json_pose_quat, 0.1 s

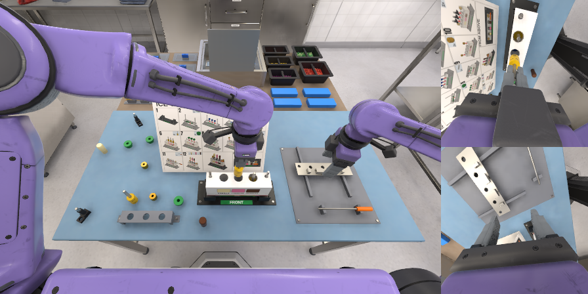R 420 -347 177, 0 0 -100, -95 30 0, 67. L 400 -59 227, 0 1 -100, -100 0 0, 9. Base. Head 0 55. Camera 122 -1 693, 57 0 -82, 0 -100 0
{"right": {"position": [0.420, -0.347, 0.177], "rotation": [0.001, -0.590, 0.807, 0.001], "gripper": 0.067}, "left": {"position": [0.400, -0.059, 0.227], "rotation": [0.002, -0.706, 0.708, 0.002], "gripper": 0.009}, "base": [0.000, 0.000, 0.000], "head": [0.001, 0.958]}

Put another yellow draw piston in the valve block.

{"right": {"position": [0.420, -0.346, 0.177]}, "left": {"position": [0.399, -0.062, 0.206], "rotation": [0.001, -0.706, 0.708, 0.000], "gripper": 0.000}, "head": [0.001, 0.955]}
